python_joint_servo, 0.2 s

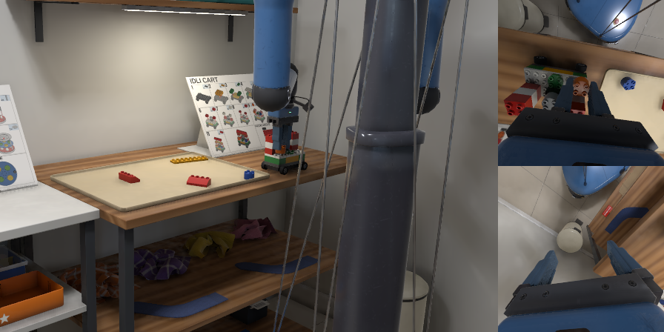R joints 20 -14 122 0 -108 0, 326 -303 135, 0 0 -100, 34 94 0, 94. L joints -30 1 99 0 -100 55, 394 32 94, 0 0 -100, -41 91 0, 30. Torso joints 835. Base. Camera -1282 786 487, 90 -35 -25, -35 -94 4
right.servo_j([0.344, -0.248, 2.125, 0.001, -1.878, 0.000])
right.gripper.move(0.094)
left.servo_j([-0.531, 0.019, 1.732, -0.004, -1.748, 0.957])
left.gripper.move(0.030)
torso.move(0.835)
base.move(0.000, 0.000, 0.000)

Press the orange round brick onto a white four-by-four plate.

left.servo_j([-0.531, 0.017, 1.728, -0.004, -1.743, 0.957])
left.gripper.move(0.000)
